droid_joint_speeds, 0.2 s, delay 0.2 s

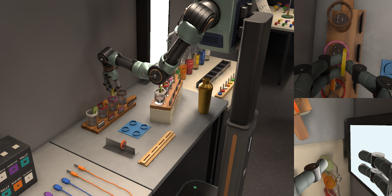R joints -7 34 132 27 -92 23, 452 -312 294, 47 0 -88, 88 -1 47, 47, tips 0 -33 146, 12 32 147, -12 32 147. L joints 26 -1 73 14 -94 3, 573 170 158, 7 -26 -96, -100 -3 -7, 2, tips 0 11 145, 12 -8 146, -12 -9 146. Torso joints 943. Base. Camera -413 1410 970, 46 -75 -48, -85 -53 0

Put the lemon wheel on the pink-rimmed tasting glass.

[0.00, 0.01, 0.01, 0.00, 0.00, 0.01, 0.62, 0.000, 0.000, 0.000, 0.000, 0.000, 0.000, 0.000, 0.000, 0.000, 0.07, -0.03, -0.29, -0.02, 0.22, -0.02, 1.00, 0.000, 0.000, 0.000, 0.000, 0.000, 0.000, 0.000, 0.000, 0.000, 0.000, 0.000, 0.000, 0.00]
